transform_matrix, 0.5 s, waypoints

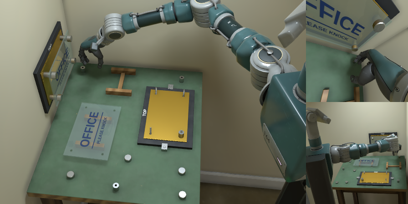R 517 -638 935, 0 2 -100, 77 -64 -1, 47, tips 15 16 124, 24 78 126, 6 78 125, -10 40 66, -21 39 60. Base. Camera 526 503 1919, -15 -67 -73, -98 20 1
matrix: 0.639 0.769 0.001 0.517 0.769 -0.639 0.017 -0.638 0.014 -0.010 -1.000 0.935; gripper: 0.047; thumb: 0.015 0.016 0.124; index: 0.024 0.078 0.126; middle: 0.006 0.078 0.125; ring: -0.010 0.040 0.066; little: -0.021 0.039 0.060
base: 0.000 0.000 0.000

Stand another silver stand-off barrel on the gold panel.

matrix: 0.792 0.611 -0.003 0.560 0.611 -0.792 0.000 -0.694 -0.002 -0.002 -1.000 0.914
